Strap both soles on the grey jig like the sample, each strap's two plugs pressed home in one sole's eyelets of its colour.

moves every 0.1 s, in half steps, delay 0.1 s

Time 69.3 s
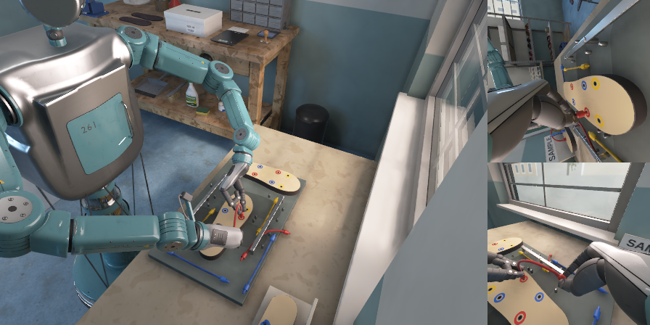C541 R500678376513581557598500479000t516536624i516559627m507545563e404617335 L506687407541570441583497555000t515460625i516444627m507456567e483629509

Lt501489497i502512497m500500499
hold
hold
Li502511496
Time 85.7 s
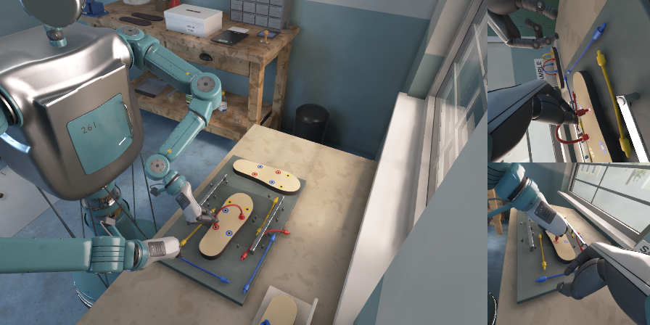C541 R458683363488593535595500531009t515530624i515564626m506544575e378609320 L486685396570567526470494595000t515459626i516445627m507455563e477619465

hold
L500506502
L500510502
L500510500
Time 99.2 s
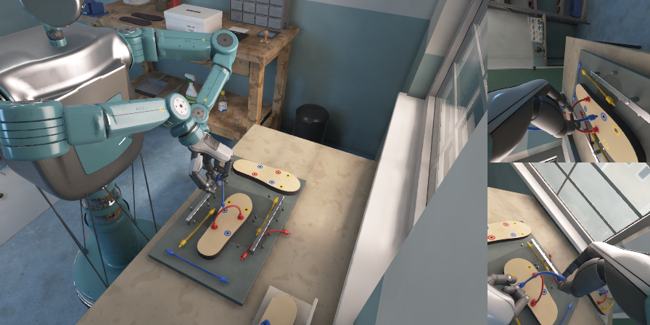C541 R490647401500600500598500479002t515533625i517556626m507545563e420578352 L485673416561573469545500589009t515470624i515436625m507456574e488604513

L505520493498500496500
L514538484493500495500
L520544481493500495500
L524538483496500497500
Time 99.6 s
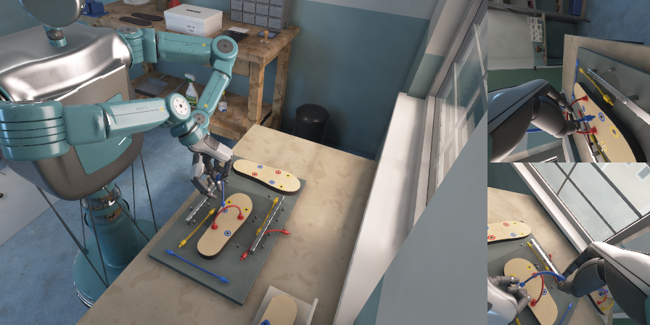C541 R490647401500600500598500479002t515533625i517556626m507545563e420578352 L487678414562571467545502589009t515470624i515436625m507456574e488608513

L519526488
L511516493
L506506497
hold
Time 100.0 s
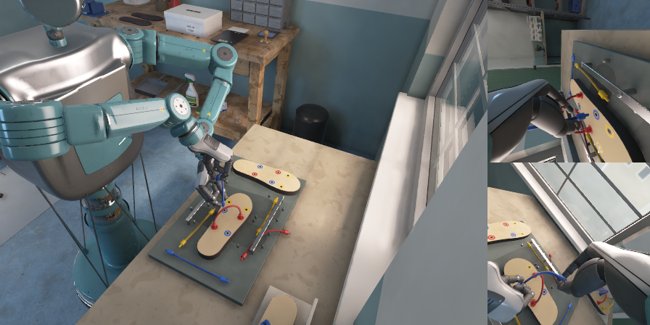C541 R490647401500600500598500479002t515533625i517556626m507545563e420578352 L491683412563570466545502589009t515470624i515436625m507456574e487614511

hold
Li500499500
L502500500t500496500i500504500
L502502500
Lt500496500
Lt500496500i500504500
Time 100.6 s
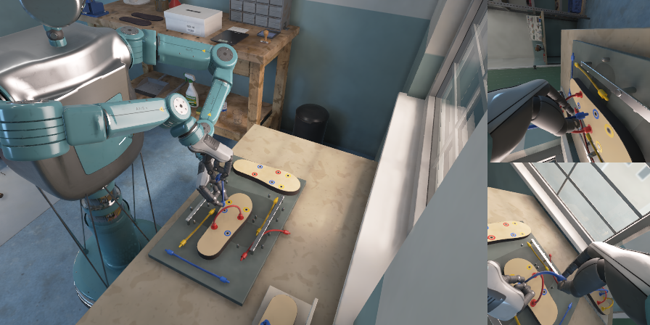C541 R490647401500600500598500479002t515533625i517556626m507545563e420578352 L491684412563570466545502589004t515467624i515439625m507456574e487614511

Lt500496500i501504500
Lt500496500i501504500
Lt500496500i501504500
Lt500496500i500504500
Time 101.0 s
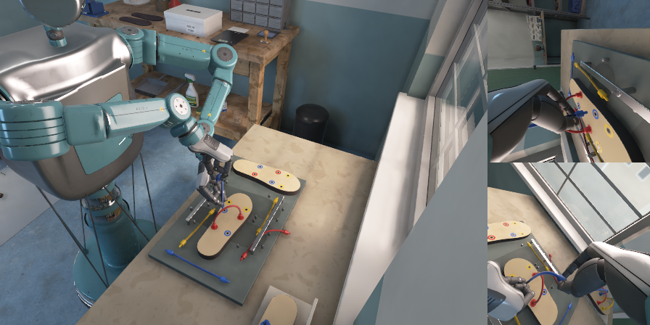C541 R490647401500600500598500479002t515533625i517556626m507545563e420578352 L491684412563570466545502589000t515463624i516443626m507456574e487614511

Lt500495500i500505500
Lt500494500i501506500
Lt500492499i501507499
Lt500491499i501509498
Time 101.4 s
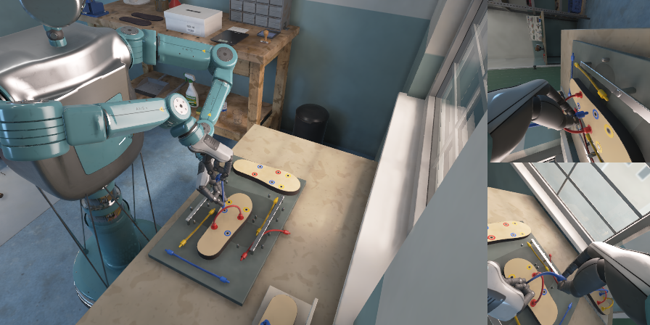C541 R490647401500600500598500479002t515533625i517556626m507545563e420578352 L491684412563570466545502589000t515462626i516445627m507456574e487614511

Lt500492498i501507498
Lt500490497i501510497m500501498
Lm500500497
Lm500500497
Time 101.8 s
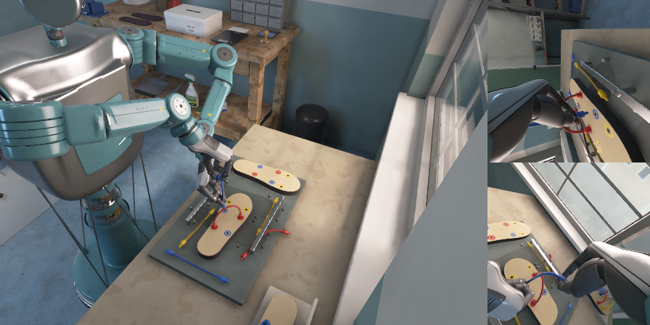C541 R490647401500600500598500479002t515533625i517556626m507545563e420578352 L491684412563570466545502589000t515461626i516446626m507456572e487614511

Lm500500497
Lm500500497
Lm500500497
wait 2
R499508492506498499500 L502506502500500498500
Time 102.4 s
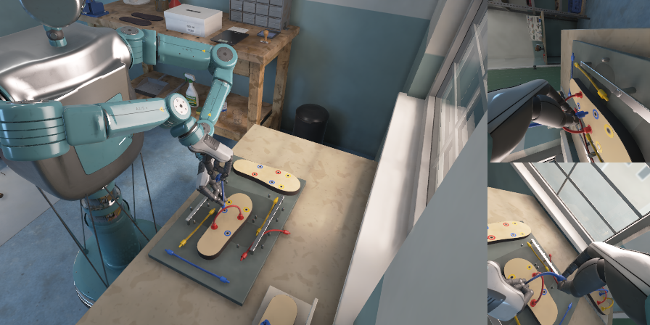C541 R490647401500600500598500479002t515533625i517556626m507545563e420578352 L491684412563570466545502589000t515461626i516446626m507456568e487614511

R498520482512494498500 L505512505499500496500
R494534469520488497500 L505514507499500496500m500500499
R493544461526486495500 L503510506
R492552455528484494500 L500506502500500498500
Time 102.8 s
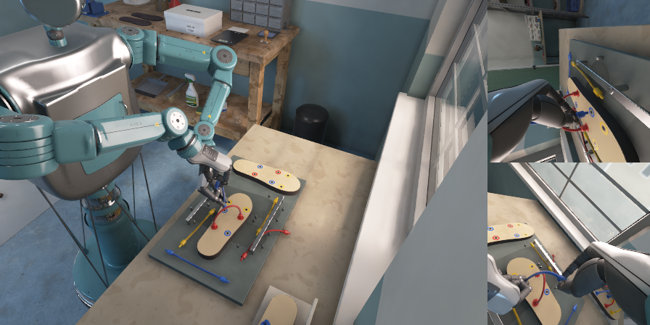C541 R490653396502599513599500486002t515533625i517556626m507545563e415584343 L492686413565568466545502589000t515462626i516446626m507456567e486617512

R492554455530484496500
R495554458530482498500
R495554464532482500500
R496554470532482500500
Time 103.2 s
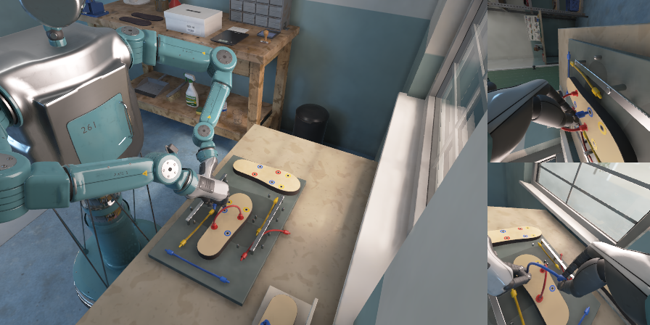C541 R488663389501595531600500497002t515533625i517556626m507545563e408593335 L492686413565568466545501589000t515462626i516446626m507456567e486617512

R499554474530484500500
R501552478528484500500
R499550478526486501500
R498540484522488501500
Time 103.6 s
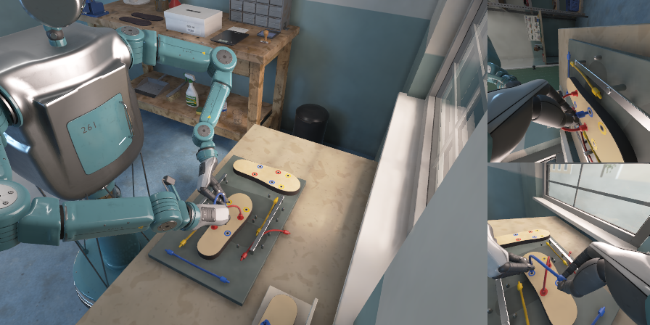C541 R488674384495586551600501509002t515533625i517556626m507545563e403607332 L492686413565568466545501589000t515462626i516446626m507456567e486617512

R499526490514490500500
R500512498508494499500
R500504500
hold
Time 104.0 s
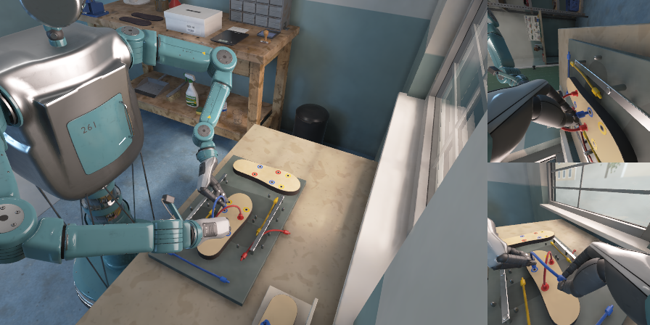C541 R488678383492581558599500514002t515533625i517556626m507545563e401620333 L492686413565568466545501589000t515462626i516446626m507456567e486617512

hold
L500502502502500500500
hold
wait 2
L498504500
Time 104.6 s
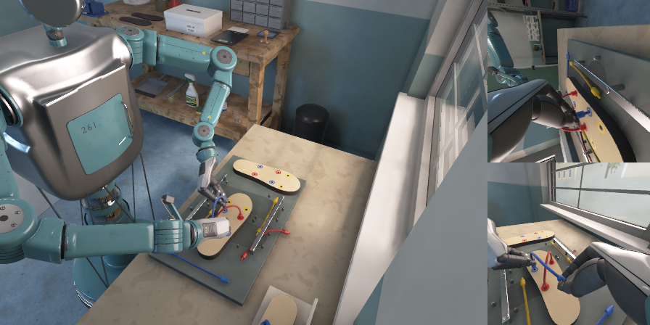C541 R488678383492581558599500514002t515533625i517556626m507545563e401620333 L492686413565568467545500589000t515462626i516446626m507456567e486617512

L498506500
Ri501490497 L500508500
L500508500
L500508500
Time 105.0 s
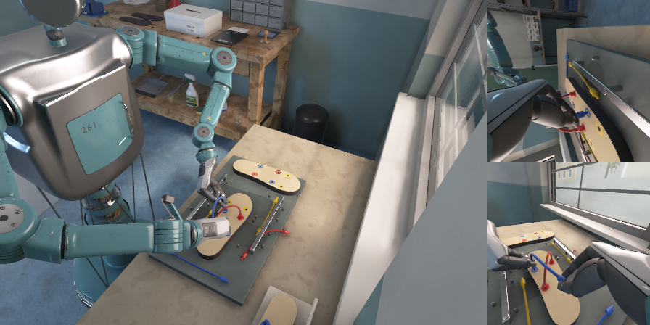C541 R488678383492581558599500514002t515533625i517556626m507545563e401620333 L492688413565568466545501589000t515462626i516446626m507456567e486618512

L500508502
Lt501488496i502511497
Lm500500499
Lt500488496
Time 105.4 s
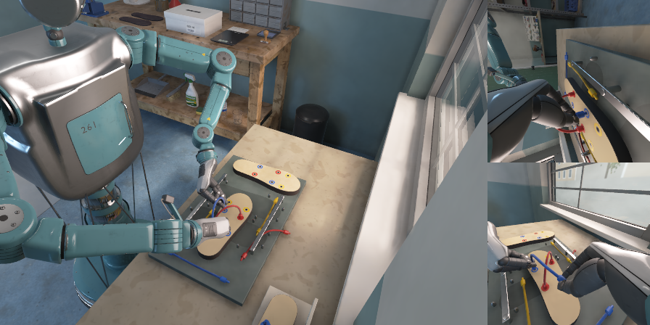C541 R488678383492581558599500514002t515533625i517555626m507545563e401620333 L492688413565568466545501589000t515462626i516446626m507456567e486618512

hold
hold
L504506499508500515500m500500501
L506506499516500528500m500500502
L510508497518500534500
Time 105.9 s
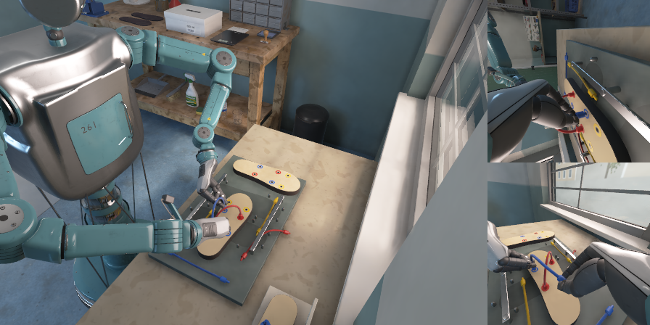C541 R488678383492581558599500514002t515533625i517555626m507545563e401620333 L492688413563570467545501589000t515462626i516446626m507456566e486617511

L508510499519498536500m500500502
L508514501519498536500
L508516501518498534500
L506520503513498523500
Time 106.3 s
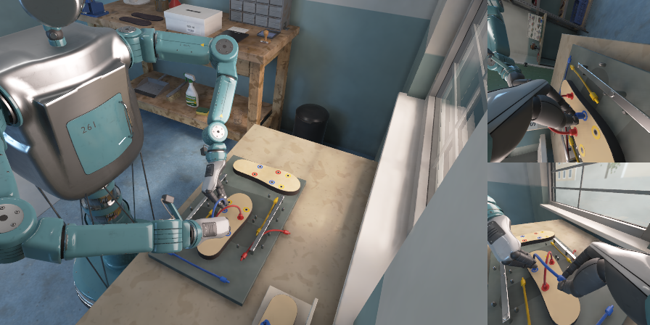C541 R488678383492581558599500514002t515533625i517555626m507545563e401620333 L492689413544587477545501589000t515461626i516445626m507456568e489603501

L504522503
hold
L501520506
hold
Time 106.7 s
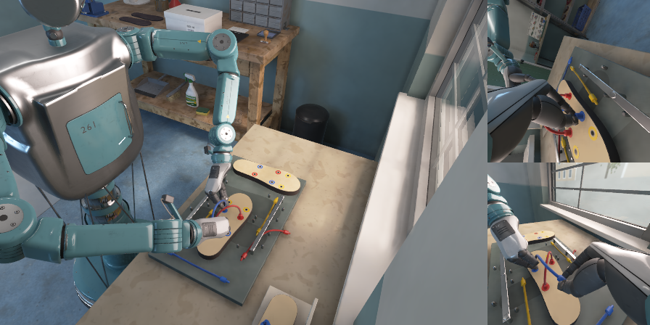C541 R488678383492581558599500514002t515533625i517555626m507545563e401620333 L493690413536591481545501589000t514461625i516445627m507456569e489597495

hold
L501514504
L500508502
L500506500
L500504500
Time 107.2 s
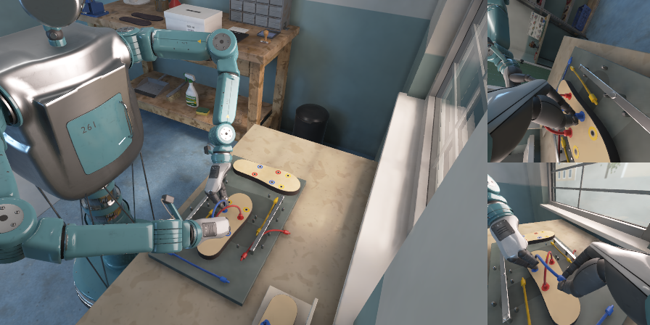C541 R488678383492581558599500514002t515533625i517555626m507545563e401620333 L493690413536591481545501589000t514461625i516445627m507456569e489597495

L500502500
hold
L500504500
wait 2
L500500500
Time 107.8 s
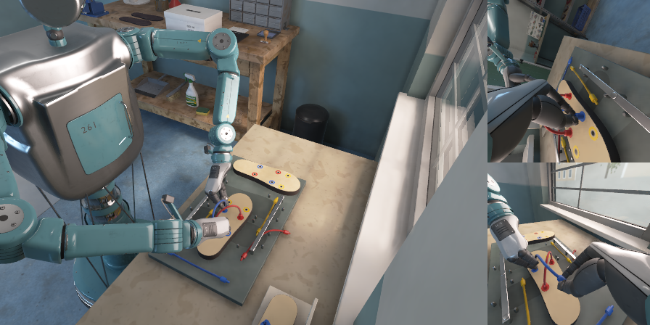C541 R488678383492581558599500514002t515533625i517555626m507545563e401620333 L493690413536592482545500590000t514461626i516445627m507456569e489596495

hold
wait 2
Lt501490497i501511497m500500501
L500502500t501496498i500505498m500500502
L500504500t501505499i499495499m499500504
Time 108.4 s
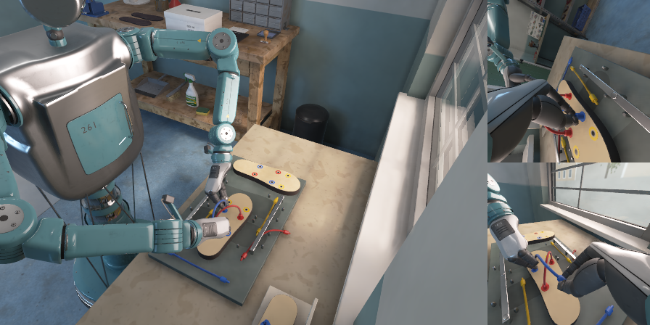C541 R488678383492581558599500514002t515533625i517555626m507545563e401620333 L493690413536592482545501590000t514462626i516446626m507456569e489596494

Lt501508499i499490500m499500505
Lt501507499i499490498
Li499492499
Li500497500
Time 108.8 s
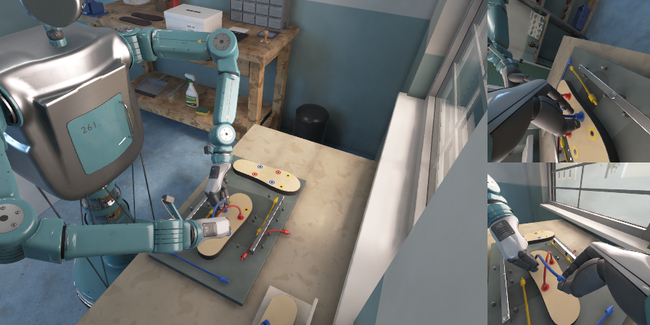C541 R488678383492581558599500514002t515533625i517555626m507545563e401620333 L493690413536592482545500590007t515469624i515438625m506456574e489596494

hold
L498496500
L494488503
R498502500498502500500 L491474505500498500500
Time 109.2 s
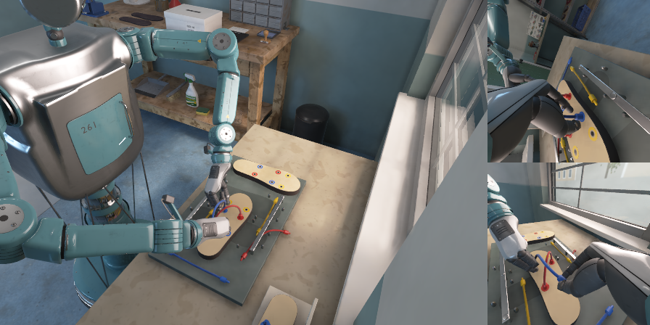C541 R488678383492581558599500514002t515533625i517555626m507545563e401620333 L492689413536592482545500590009t515471624i516436626m506456575e489595495

R498504498494506501500 L487458508502494502500
R497506494490514499500 L489450505503482506500
R495508493486520500500 L498458498503462510500
R493512493484524500500 L507472493504450514500
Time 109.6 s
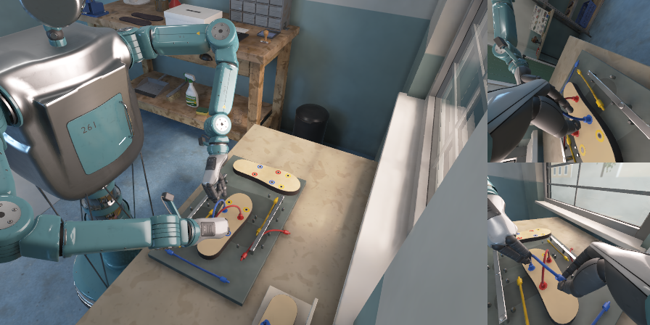C541 R487680382497585553600500505002t515533625i517555626m507545563e401615332 L490680414534593488532500595009t515471624i516436626m506456575e489589497

R493514495484524500500e516440498 L511482493504450516500
R494516497486522500500 L513488492502454514500
R494522499486522502500 L515488492500452514500
R496528499482524502500 L517486490500446514500e501512492
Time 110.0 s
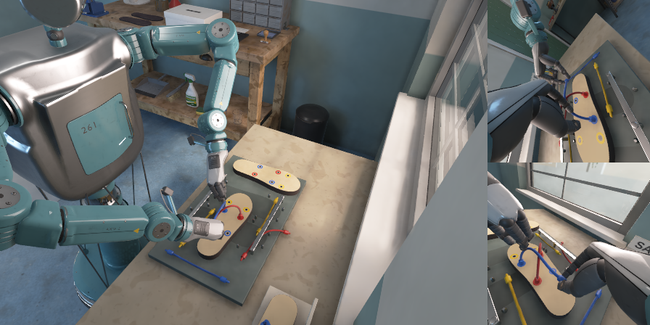C541 R486684381504590543599500489002t515533625i517555626m507545563e403608331 L493677413526597501496500600009t515471624i516436626m506456575e489591497

R499532496486522502500 L517486490498442514500e500510488
R501532496492512499500 L517486492496442515500e500510488
R500528500 L517486492494444515500e499510490
R500520500500502500500 L517486492492444515500e499508490
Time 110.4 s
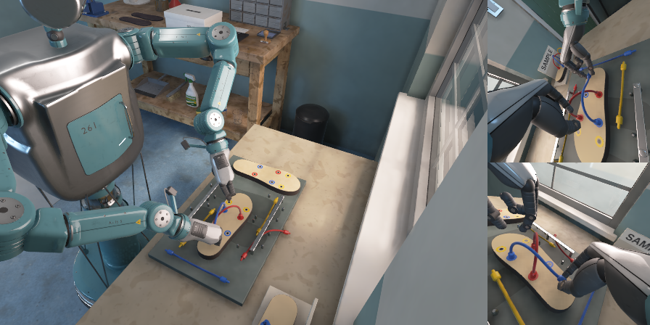C541 R486690380508593536598500480002t515533625i517555626m507545563e402615332 L495675411515599506461500592009t515471624i516436626m506456575e489592495

L517486492490442513500
R500506500 L515488494490442513500
L517486494489442511500
L518486496487442510500
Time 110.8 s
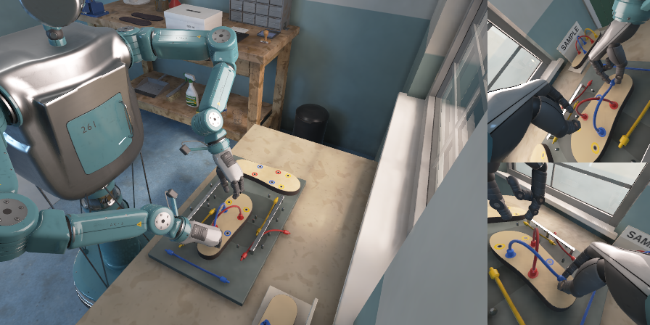C541 R486692380508593537598500479002t515533625i517555626m507545563e402616333 L498672410502600503427500568009t515471624i516436626m506456575e489594493

L516488496485444508500e498508484
L515488494485444506500e498504482
L513488494486452504500
L508492497490462503500
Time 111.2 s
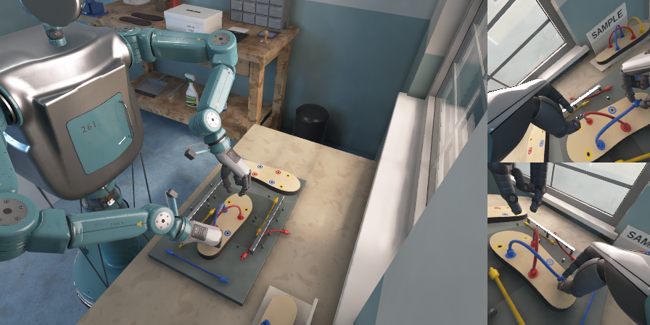C541 R486692380508593537598500479002t515533625i517555626m507545563e402616333 L502669408497600491405500530009t515471624i516436626m506456575e488597489

L504494499494478501500
L502498500
hold
hold
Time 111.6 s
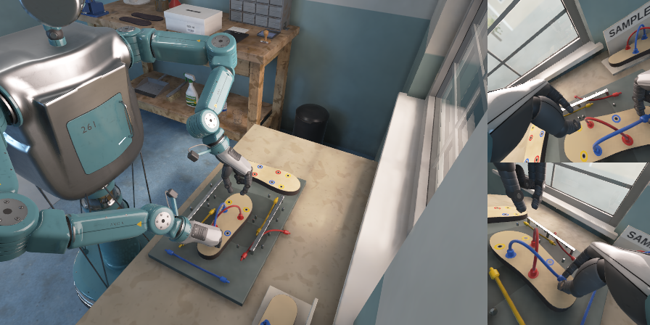C541 R486691380508593537598500479002t515533625i517555626m507545563e402616333 L503668408498599488402500520009t515471624i516436626m506456575e488598488

hold
Rt501506499i501493498
Rt500501500i500498500
Rt500499500i500501500
Rt500499500i500502500
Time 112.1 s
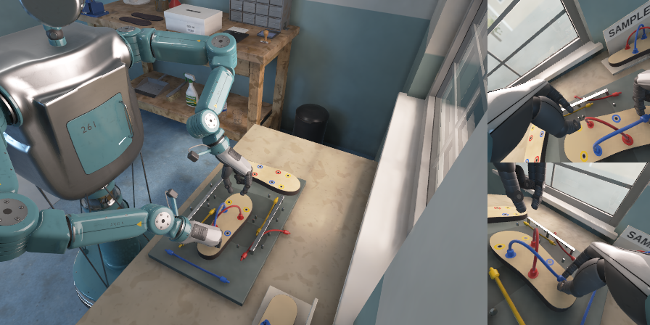C541 R486691380508593537598500479004t515532625i516556626m507545563e402616333 L503668408498599488402500521009t515471624i516436626m506456575e488598488

Rt500498500
Rt500497500i499503500
Rt500495499i499508499m500500502
Rt500498499i499507499m500498506
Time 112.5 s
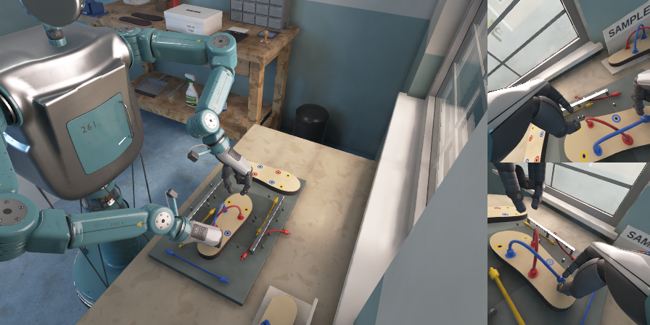C541 R486691380508593537598500479009t515529625i516559626m507545563e402616333 L503668408498599488402500521009t515471624i516436626m506456575e488598488

Rt500501499m500499504
Rm500499507
hold
Ri499499500m500500505
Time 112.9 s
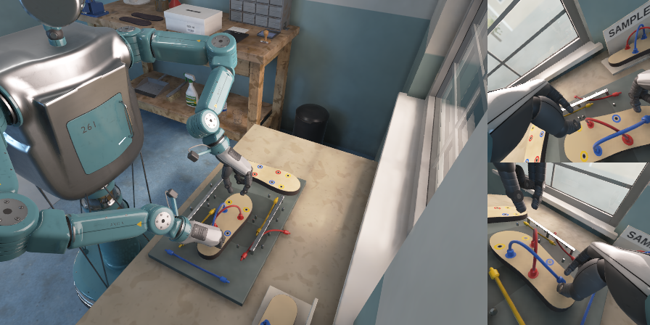C541 R486691380508593537598500479010t515529624i515565625m507543571e402616333 L503668408498599488402500521009t515471624i516436626m506456575e488598488

R500496498i500499500
R499488496m499500502
R496476488498498500500 L498500496
R490464473496492501500 L490504485
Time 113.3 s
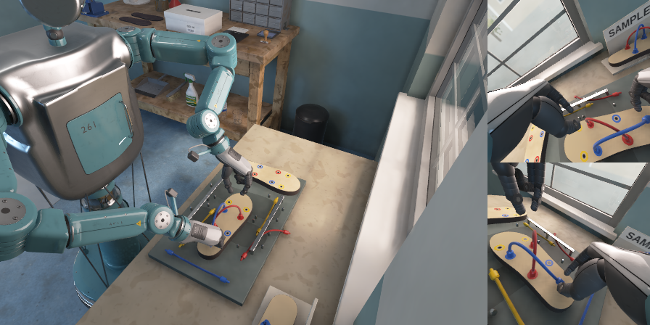C541 R486690379508593537598500479009t515529624i515564625m506544574e402616332 L503668408498599488402500521009t515471624i516436626m506456575e488598488

R485458460492484501500 L481508474
R478472452488472502500e496426486 L473510463
R473488447486464502500e503424496 L468512456e490508451
R475496443484462502500e499442496 L465514450e482508442
